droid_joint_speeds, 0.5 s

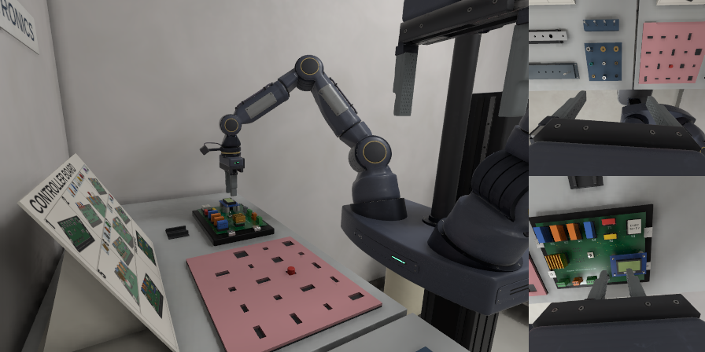R joints 24 27 5 91 -25 57 -13, 464 -397 91, 0 0 -100, 10 -100 0, 34. L joints -11 4 -4 81 -20 98 4, 392 289 358, 0 0 -100, 0 -100 0, 110. Torso joints 530. Base. Camera 686 510 347, -35 -91 -21, -94 35 1

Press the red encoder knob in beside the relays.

[-0.50, -0.04, 0.04, 0.37, -0.10, -0.10, 0.67, 0.70, 0.00, 0.00, 0.00, 0.00, 0.00, 0.00, 0.00, 0.00, 0.000, 0.000, 0.000, 0.000]
